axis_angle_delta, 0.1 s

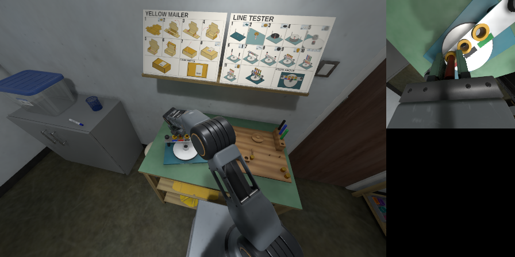R 520 374 138, 28 -9 -96, -31 -95 0, 25. Base. Camera 17 184 773, 65 15 -74, 22 -98 0

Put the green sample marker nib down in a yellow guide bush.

position: 0.0 0.0 0.0; rotation: 0.86 0.51 0.00 0.1; gripper: 3.0
base: 0.0 0.0 0.0
